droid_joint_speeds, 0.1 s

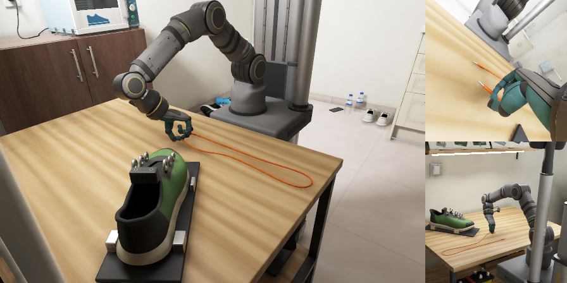R joints 7 40 6 79 13 98 -159, 432 22 821, -4 5 -100, -91 42 6, 0, tips 15 32 91, 16 44 92, 5 38 52. Torso joints 425. Base. Camera 893 537 1193, -66 -57 -48, -64 77 -4

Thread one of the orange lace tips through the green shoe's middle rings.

[0.13, 0.06, -0.02, -0.15, 0.56, -0.24, 0.63, 1.00, 0.000, 0.020, -0.015, 0.000, -0.015, -0.015, 0.000, 0.000, 0.000, 0.000, 0.000, 0.000, 0.00]
